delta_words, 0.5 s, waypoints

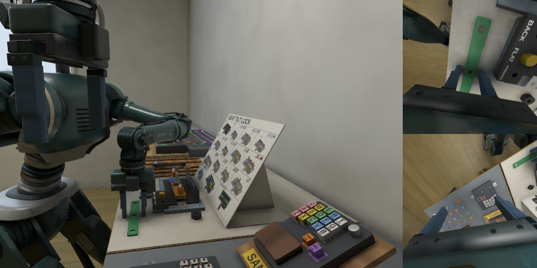R -157 34 304, 0 100 0, 9 0 100, 110. L -184 320 658, 0 100 -2, 98 0 22, 40. Base. Camera 332, 0 15 99, 100 -1 0

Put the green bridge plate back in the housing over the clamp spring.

R right 0 L down 1 tipaway 0 close 40
